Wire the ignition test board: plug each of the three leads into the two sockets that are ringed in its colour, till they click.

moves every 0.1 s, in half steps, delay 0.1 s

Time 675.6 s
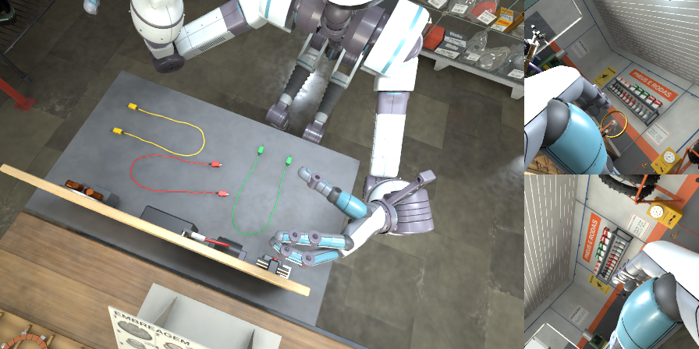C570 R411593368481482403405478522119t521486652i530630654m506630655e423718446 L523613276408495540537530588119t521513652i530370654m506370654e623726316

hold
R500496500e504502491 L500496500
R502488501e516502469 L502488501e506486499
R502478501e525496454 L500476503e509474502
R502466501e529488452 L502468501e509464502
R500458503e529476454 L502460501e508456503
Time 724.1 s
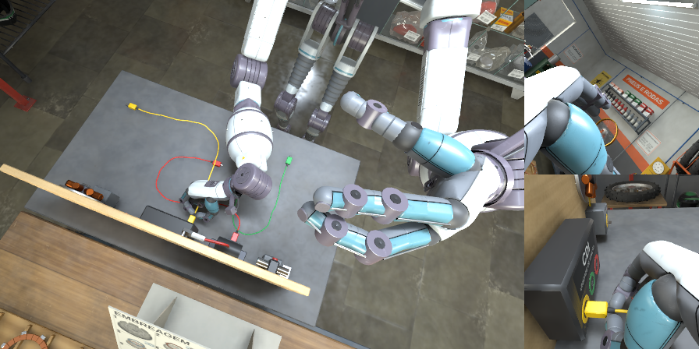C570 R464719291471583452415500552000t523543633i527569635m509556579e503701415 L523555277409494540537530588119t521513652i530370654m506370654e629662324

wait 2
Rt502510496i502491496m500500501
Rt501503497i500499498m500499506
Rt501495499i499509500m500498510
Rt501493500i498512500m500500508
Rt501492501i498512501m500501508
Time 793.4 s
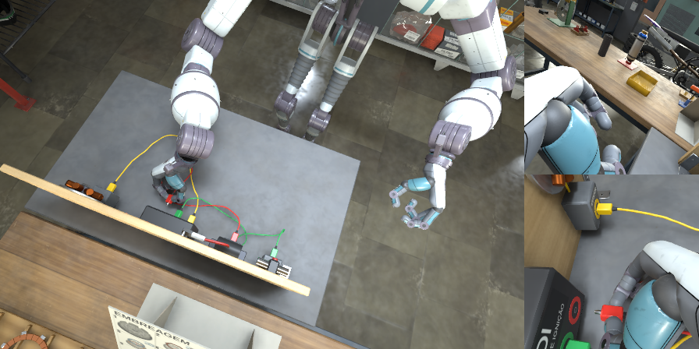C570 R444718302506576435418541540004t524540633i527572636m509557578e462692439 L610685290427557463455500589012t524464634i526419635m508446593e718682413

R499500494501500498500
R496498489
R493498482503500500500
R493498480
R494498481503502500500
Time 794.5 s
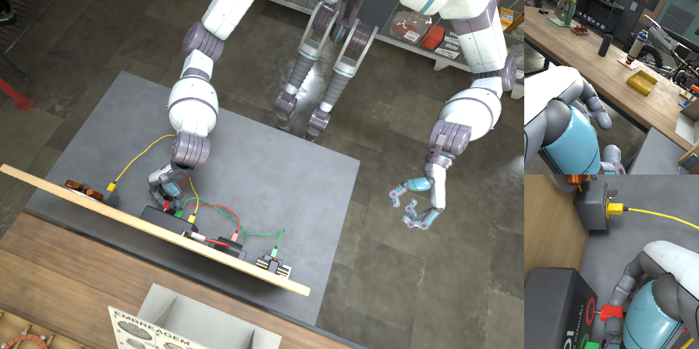C570 R443718297506577437419541542004t524540633i528572636m509556578e463690433 L610685290427557463455500589012t524464634i526419635m508446593e718682413

R496502492e495492494
R497500490
R498500493
R498500493t502508497i501491495m500500501
R499500492497502500500t502510496i501489494
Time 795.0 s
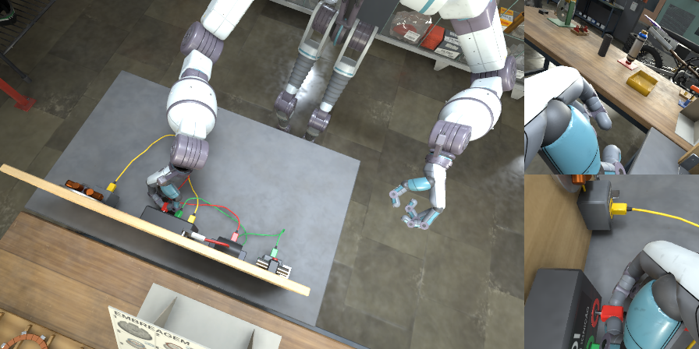C570 R442718296506577437419541542004t523540633i528572636m509556578e462689431 L610685290427557463455500589012t524464634i526419635m508446593e718682413

R500502490t503512495i502487493
R499502492t504514494i503486492
Rt503515494i503484491
Rt504517493i504483490
hold
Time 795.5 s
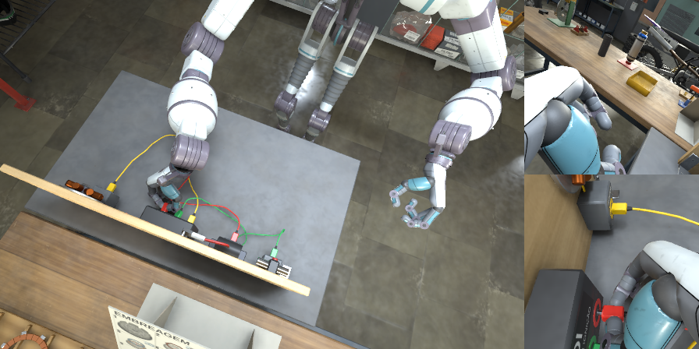C570 R442718295505577436419541542004t523540632i527572636m509556578e463689431 L610685290427557463455501589012t524464634i526419635m508446593e718682413

R498500493502500501500t504520491i504480488
R497498490506502512500t505522489i505478486
R498498489507502520500t505523488i505477485
R498498489505502516500t506523489i505476485
R497498488500502503500
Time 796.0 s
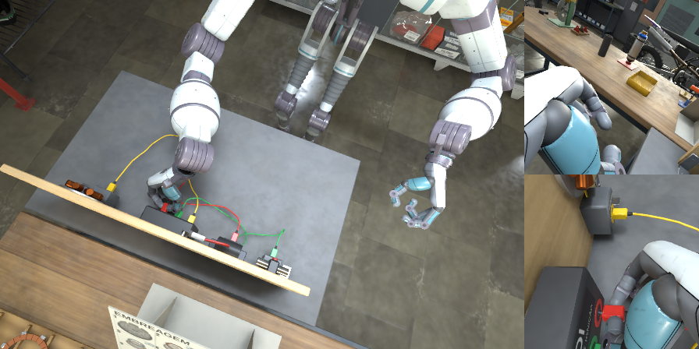C570 R442718295499579438417533544003t522541632i527572636m509556578e463688429 L610685290427557463455501589012t524464634i526419635m508446593e718682413

R496500489492500477500
R494500488486500459500e499506512
R494500488488500469500
R497500488496500489500t505523488
R497498488503500510500
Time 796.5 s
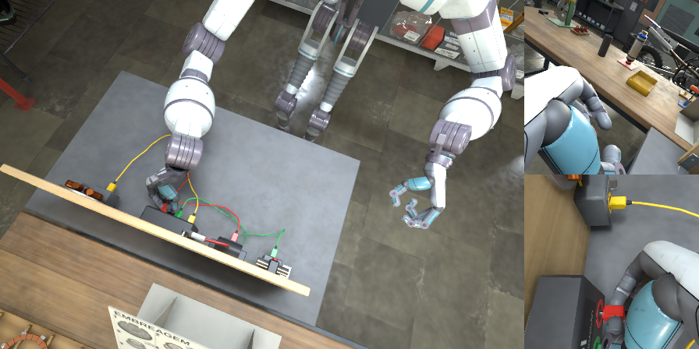C570 R442718294511574433424550542003t522541632i527573636m509556578e464689431 L610684290427557463455501589012t524464634i526419635m508446593e718682413

R497498488507500520500
R498500489506500515500
R499500492
hold
hold
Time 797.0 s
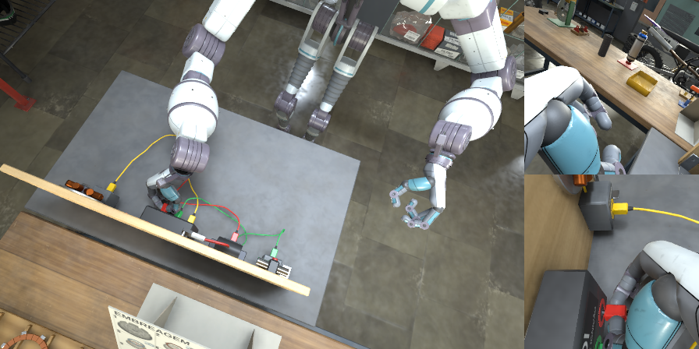C570 R442718294504577436420541544003t520542631i527573637m509556578e464689429 L610685290427557463455500589012t524464634i526419635m508446593e718682413

R497500490503498512500
R498502489505498524500
R497502488501498518500
R497502488496498505500
R495502486488498479500e496502509
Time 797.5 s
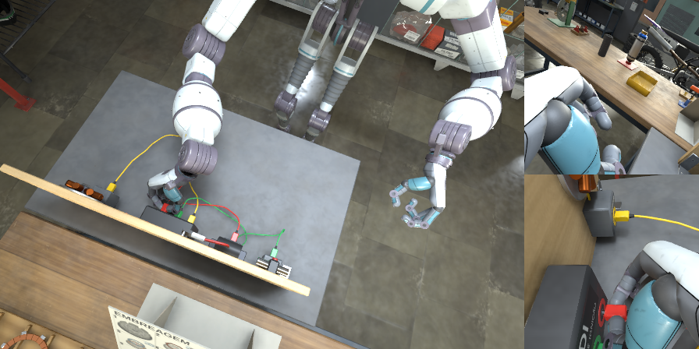C570 R441718294496577437416532544002t520542631i527573637m509556578e464689429 L610685290427557463455501589012t524464634i526419635m508446593e718682413

R495502486483500460500e495504514
R495500486488500469500e500504507
hold
R496500485504498508500
R498500486507498520500
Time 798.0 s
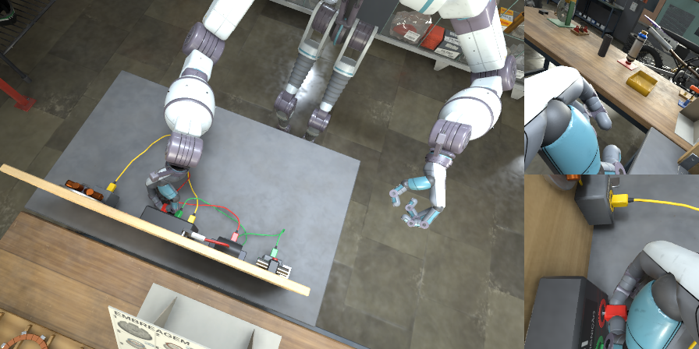C570 R442718293510571430424551540002t520542631i527573637m509556578e463690432 L610685290427557463455501589012t524464634i526419635m508446593e718682413

R498500486505500516500
R496500485504500505500
hold
hold
R496500485503498512500
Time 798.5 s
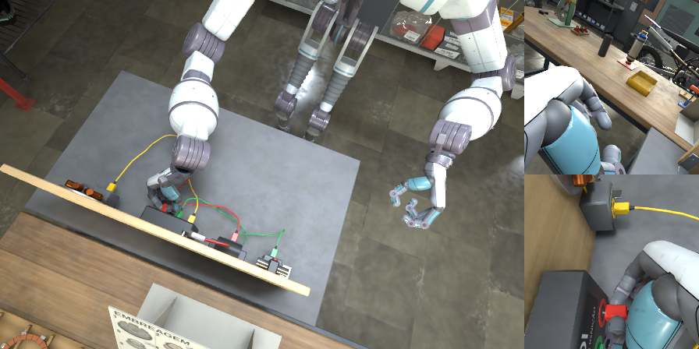C570 R441718293503574433419542542002t520542631i527573637m509556578e463690431 L610684290427557463455501589012t524464634i526419635m508446593e718682413

R498500486505500524500
R499502484503500520500
R496502485496500505500
R497502488490498477500e497500508
R497502490486498459500e496504515
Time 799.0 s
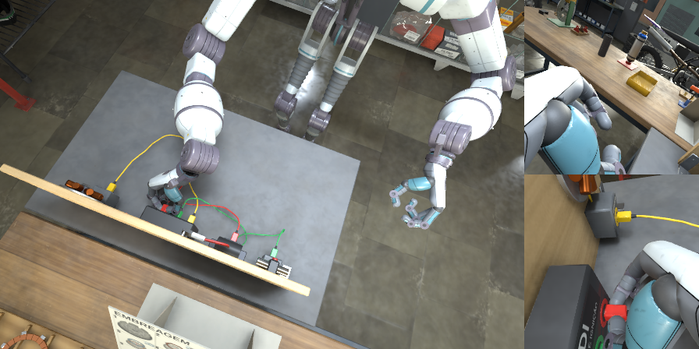C570 R441718293495574433415532542002t520542631i527573637m509556578e464690430 L610685290427557463455501589012t524464634i526419635m508446593e718682413

R497502490488498469500
R498502489496500489500
R498500489503500510500
R498500489507498520500
R498500489506498515500
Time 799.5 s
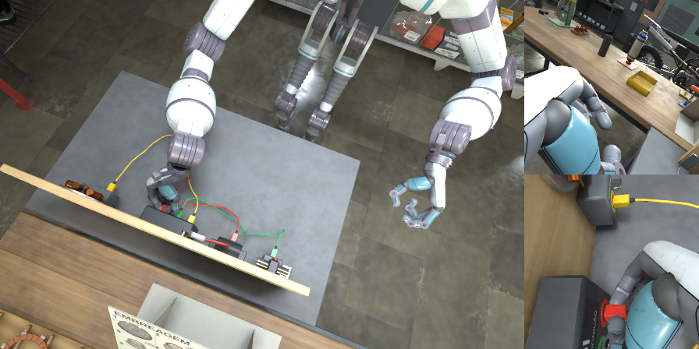C570 R441718293507570429422548539002t521542631i527573637m509556578e464691433 L610685290427557463455501589012t524464634i526419635m508446593e718682413

hold
hold
hold
R498502489496500492500
R497502488494500488500
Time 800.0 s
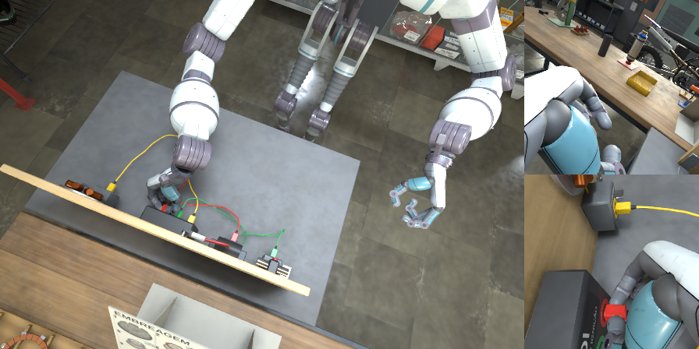C570 R441718293503572430419543540003t521542631i527573637m509556578e464690432 L610685290427557463455501589012t524464634i526419635m508446593e718682413

R497502488501500506500
R497500488509500524500e497486480
R497500488506498515500
R497502488498498493500
R498502493
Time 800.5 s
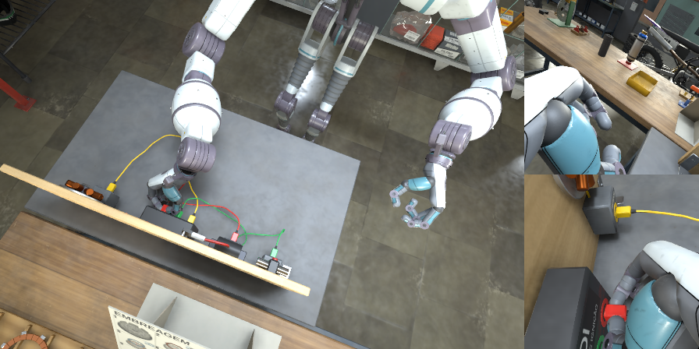C570 R441718293499573431417538541003t521542631i527573637m509556578e463690431 L610685290427557463455500589012t524464634i526419635m508446593e718682413

R498500496
R500500500
R502500501
R500500500
R500500497t505519491i505478486m500500499
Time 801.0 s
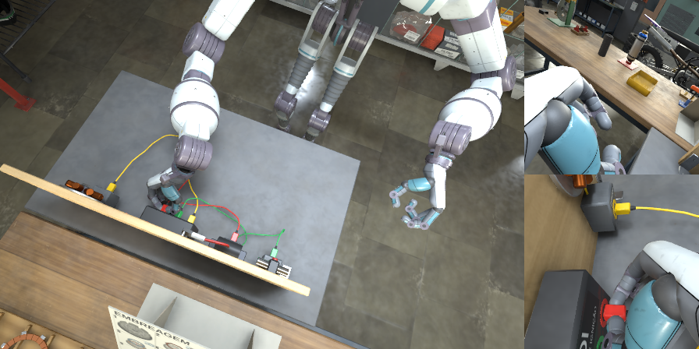C570 R441718293502572430418541541003t521542632i527573637m509556578e463690432 L610685289427557463455500589012t524464634i526419635m508446593e718682413

Rt505515493i504482489m500501498
Rt504511496i503485492
Rt504514495i503484491
Rt504516493i504482489m500499501
Rt503513495i503485492
Rt501505499i501495498m500500501
Rt500499500i500501500m500501499
hold
R500502497t501499500
Rt501499500i500501500
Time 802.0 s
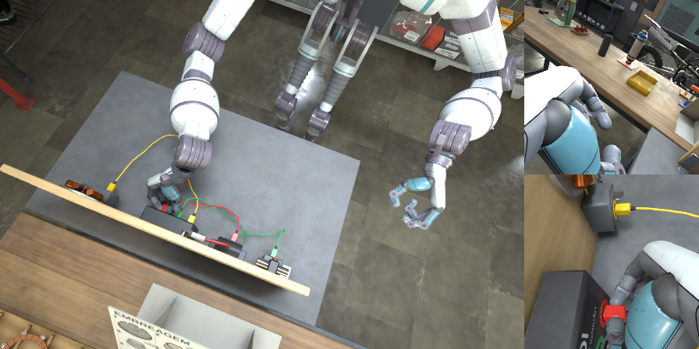C570 R441718293502572430418541540006t521539632i526574637m509557577e463690432 L610685290427557463455500589012t524464634i526419635m508446593e718682413

Rt501497500i500503499m500499502
Rt501493501i499509499m500498506
Rt502493501i499508499m500499507
Rt502497501i500504500m500500507
Rt501501501m500500507
Rt501503500i500498499m500500507
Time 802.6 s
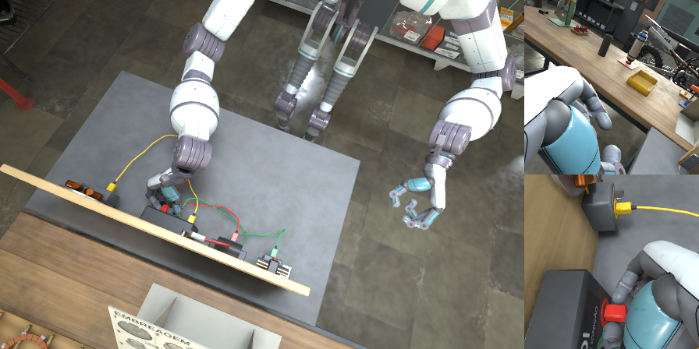C570 R441718292502572430418541540017t523532633i526583636m509556584e463690432 L610685290427557463455500589012t524464634i526419635m508446593e718682413

Rm500500504
Ri500499500m500500505
Rt500501500m500500505
Rt500497500i500503500m499500506
R499500502t500493500i499506500m499500506
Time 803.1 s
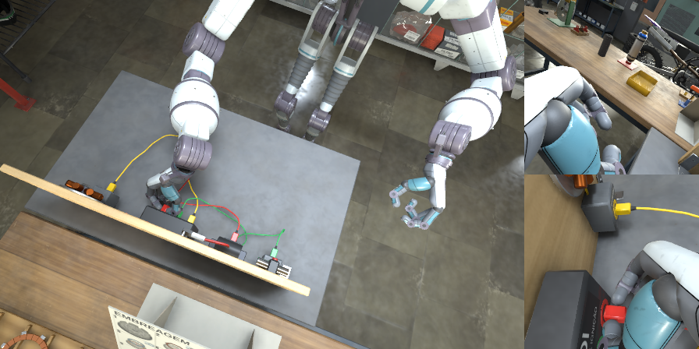C570 R441718293502572430418541540012t524535633i526581635m509555591e463690432 L610685290427557463455500589012t524464634i526419635m508446593e718682413

R499498504t500490502i499509500
R500490510t500493501i499507500
R503480520499500504500t500496500
R507468538499502512500m500500498
R512460554500502517500m501500497e478504543
